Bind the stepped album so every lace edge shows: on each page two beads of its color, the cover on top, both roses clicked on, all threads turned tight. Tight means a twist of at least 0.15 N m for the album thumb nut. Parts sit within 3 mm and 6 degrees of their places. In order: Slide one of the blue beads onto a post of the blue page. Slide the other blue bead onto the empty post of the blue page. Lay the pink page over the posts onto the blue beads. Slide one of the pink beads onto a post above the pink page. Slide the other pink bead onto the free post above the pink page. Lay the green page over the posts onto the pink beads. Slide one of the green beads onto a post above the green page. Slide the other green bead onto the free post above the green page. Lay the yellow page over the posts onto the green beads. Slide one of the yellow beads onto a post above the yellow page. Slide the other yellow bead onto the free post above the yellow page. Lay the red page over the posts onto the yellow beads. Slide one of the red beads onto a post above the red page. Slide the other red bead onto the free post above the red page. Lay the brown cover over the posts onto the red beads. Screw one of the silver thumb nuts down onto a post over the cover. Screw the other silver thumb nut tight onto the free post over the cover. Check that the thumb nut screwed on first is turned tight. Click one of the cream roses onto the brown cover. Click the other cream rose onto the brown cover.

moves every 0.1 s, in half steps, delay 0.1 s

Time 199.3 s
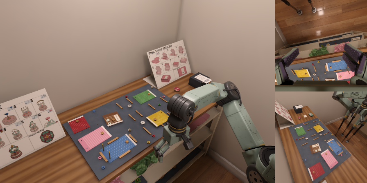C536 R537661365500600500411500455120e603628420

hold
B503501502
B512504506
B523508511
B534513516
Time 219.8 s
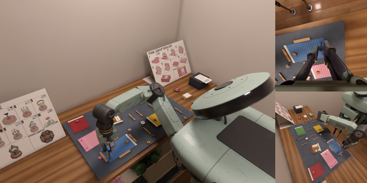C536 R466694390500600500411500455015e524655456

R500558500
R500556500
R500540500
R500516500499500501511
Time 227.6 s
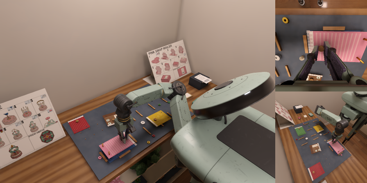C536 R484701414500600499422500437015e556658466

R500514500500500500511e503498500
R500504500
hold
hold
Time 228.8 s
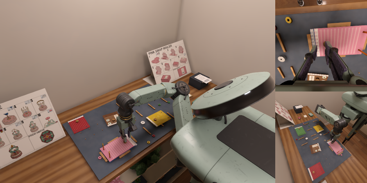C536 R488700420500600500417500445023e563658466

R549500580501538499500
R549502577501536499500
R546502571500536500500
R544502570500538500500
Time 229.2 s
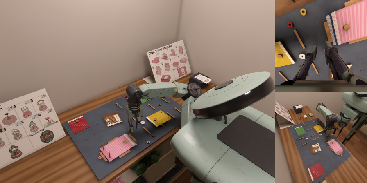C536 R498699437500600500405499469023e581662465

R544502570501538499500e560500479
R541502567501538499500
R540500566501538499500
R540502566501536499500e547484472
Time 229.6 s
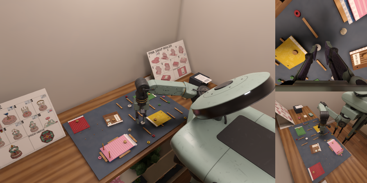C536 R508700452500600499400500497023e594663461

R540502566500536500500e546468464
R541500565500536500500e540476468
R541502565501536499500
R541502565501538499500
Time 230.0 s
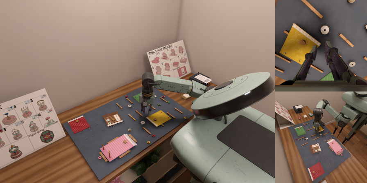C536 R516700466500600499403500524023e604659455

R541500565501538501500
R543502566501536501500
R541502567501536499500
R540502566501536499500
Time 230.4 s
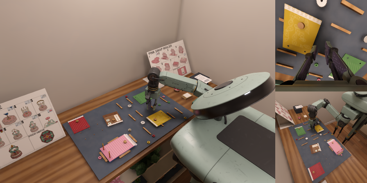C536 R526700481499600499414500551023e609660451

R543502569501538499500
R543502569500536500500
R545502573500536500500
R547502576501536499500
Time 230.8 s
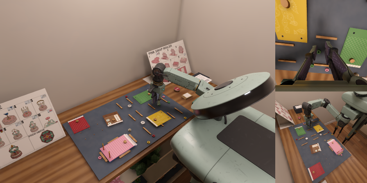C536 R535701495500600499431501572023e610660451

R547502576503536500500
R548502578503536500500
R541502567501530499500
R531500552501522499500
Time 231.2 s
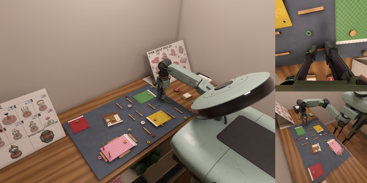C536 R545701512500600499454501589023e609660452

R517500529
hold
hold
hold
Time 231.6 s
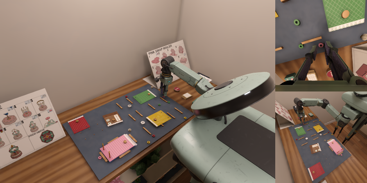C536 R550702520500600499463501593023e607660453

R499514501
R499530501
R499532501
R500524500
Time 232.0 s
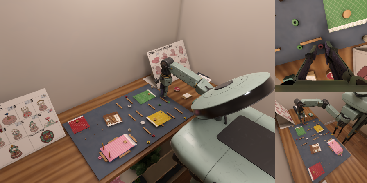C536 R549705520500600500462500593023e607662453

R499514499
R499508499
hold
hold
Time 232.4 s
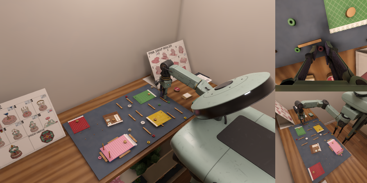C536 R549708520500600500463500593023e608663453

R500504500500500500490
hold
hold
hold
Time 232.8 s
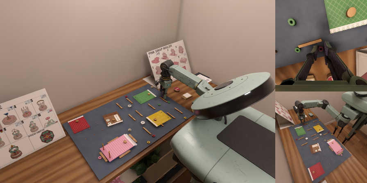C536 R549708520500600500463500593015e608663453

R499502501500500500496
hold
hold
hold
R500486500
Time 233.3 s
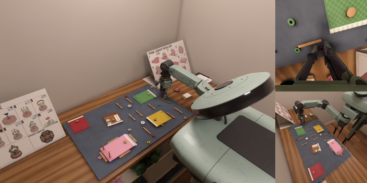C536 R549708520500600500463500593015e608663453

R496470496
R479462473
R459466447
R444472428
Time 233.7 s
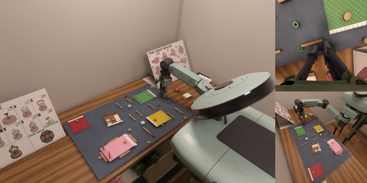C536 R547703517500600500463500593015e608661453

R435478420500498500500e497472489
R431480413e491472492
R429480411497498500500e487474496
R429482411e482476499
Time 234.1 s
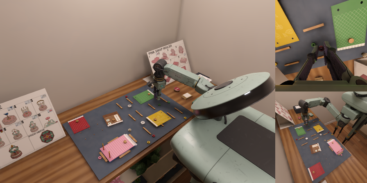C536 R534698500501600501462499592015e607655450

R429484414499498501500e477476501
R431484413499498501500e472492513
R431482413499498501500e466504523
R431482413499498501500e458494519
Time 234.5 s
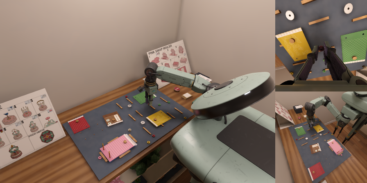C536 R519694481500600501461499592015e602650451

R429482411497498500500e451484515
R431482413497498500500e442498525
R431484415499498501500e439498526
R431488415499498501500e432498524
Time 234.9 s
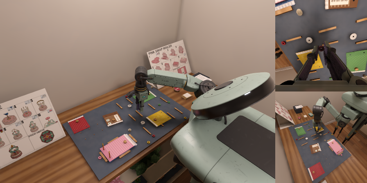C536 R504690462500600500459500591015e592649455

R431488410500496500500e422500524
R432492414e420494517
R431492415499498501500e412502517
R432496414e410500510
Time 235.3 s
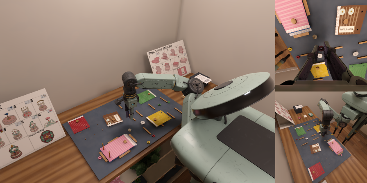C536 R488687441501600501457500590015e570648461

R429500411499498501500e401502505
R429500411e395504499
R431500413499498501500e399500489
R432500414e395508485
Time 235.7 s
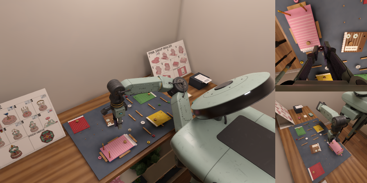C536 R472687421501600500456500590015e548648460

R434500415e398506478
R444500430500498500500e421496474
R459500447
R476500470
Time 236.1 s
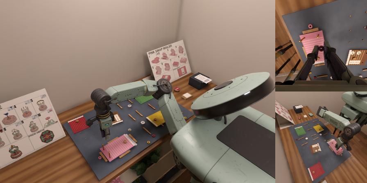C536 R459687404501600500455500589015e529647454

hold
hold
R501500501499500501500
hold
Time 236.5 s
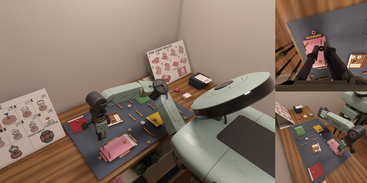C536 R457687402501600500455500589015e528647454

R500502500
R497514500
R494524497
R496524499
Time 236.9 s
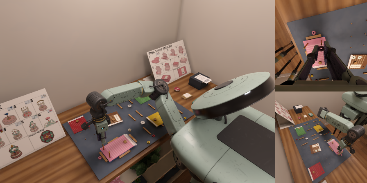C536 R457688402500600500455500589015e528648454

R499516499
R500514500
R500516500
R500528500
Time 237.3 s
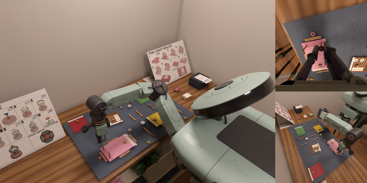C536 R457692402500600500455500589015e528649455

R500542500
R500548500
R501544501
R500532500
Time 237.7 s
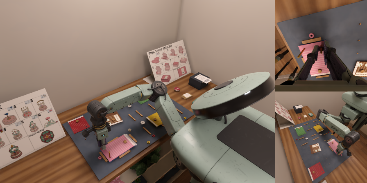C536 R457700402500600500455500589015e527653456

R500516500500500500511
hold
R500500500
hold
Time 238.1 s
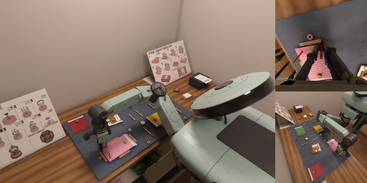C536 R457705402500600500455500589019e527654457

hold
hold
R500482500
R500458500
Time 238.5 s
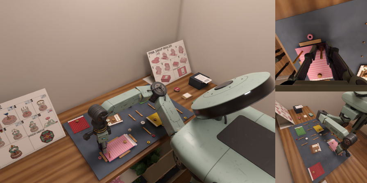C536 R457704402500600500455500589026e527654457

R500434500
R499430499500498500540
R487460491500492500540
R475498483500484500540
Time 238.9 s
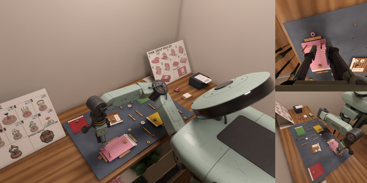C536 R456691402500600500454500589029e528649455

R468532479500482500540
R469546480500482500538
R475546483500486500500
R481534488501490501500
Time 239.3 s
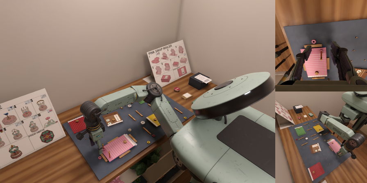C536 R450698397500600500443500582062e521652453

R490518493
R497506497500498500500
hold
hold
R503518500
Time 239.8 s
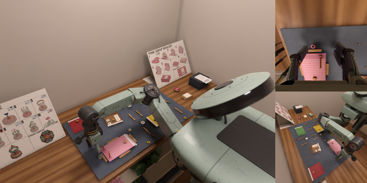C536 R448701396500600500440500580078e517654452

R503538500
R501536501
R500526500
R501516499
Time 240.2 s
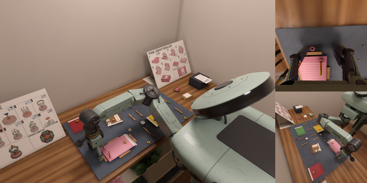C536 R448707396500600500440500580078e518656453

R500508500500500500492
R500500500
R500498500500500500490
R500498500500500500483
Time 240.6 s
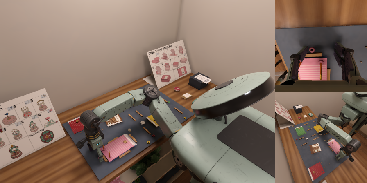C536 R449709396500600500440500580072e518657453

hold
R500500500500500500492
R500502500500500500487
hold
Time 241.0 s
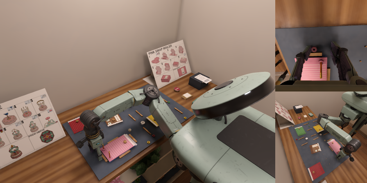C536 R449708396500600500440500580056e518657453

hold
hold
R500504500500500500490
R500504500500500500490
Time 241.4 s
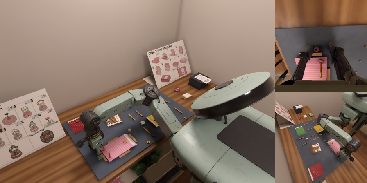C536 R449708396500600500440500580045e518657453

R500504500500500500469
hold
hold
hold
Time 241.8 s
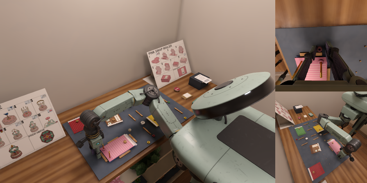C536 R449708396500600500440500580022e518657453

hold
hold
R500502500500500500496
hold
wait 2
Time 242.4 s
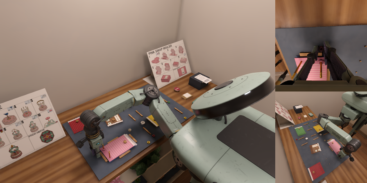C536 R449708396500600500440500580015e518657453

hold
R500484500
R500464500
R500446500500508500500
R501434499500516500500
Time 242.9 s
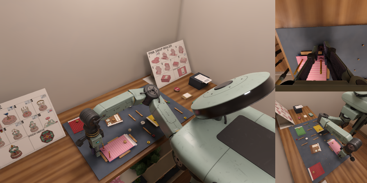C536 R449704396500600500440500580015e518655453

R515430492500524500500e508472488
R535432486500530500500e510488498
R557454482500530500500e522490506
R570480477501528499500e534482510
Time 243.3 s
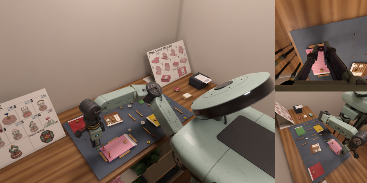C536 R452690394499600500455500589015e520650451

R564494477500522497500e536482508
R549498482499514499500e529488507
R527502492499508499500
R510502498
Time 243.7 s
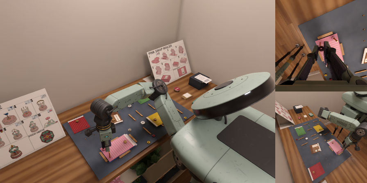C536 R466687390499600500471500596015e528646453

hold
hold
R500514500
R499526499
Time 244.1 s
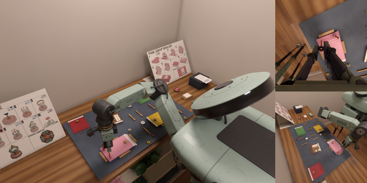C536 R467687390500600500471500596015e528646453

R497524500
R500516500
R501514501
R500516500
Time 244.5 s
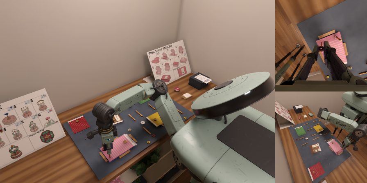C536 R466691390500600500471500596015e527648454

R500530500
R500544500
R500548500
R500544500
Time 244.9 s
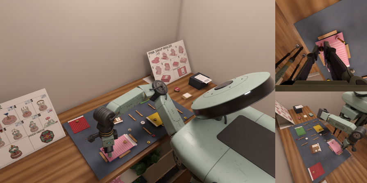C536 R467698390500600500471500596015e527651455

R500530500
R500516500500500500511
R500506500
hold
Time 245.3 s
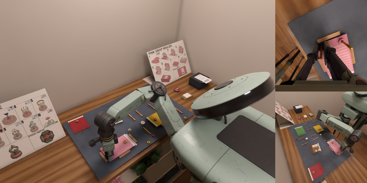C536 R466705390500600500471500596015e527653456

hold
hold
hold
R499496501
R499486501500500500504
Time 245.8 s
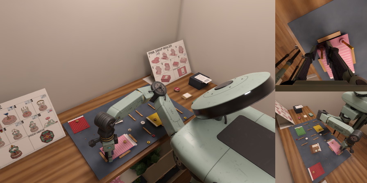C536 R466705390500600500471500596026e527653456

R500456500500506500500e494502497
R501426501501512501500e490498493
R503406506501516501500e499478489
R508400512500518500500
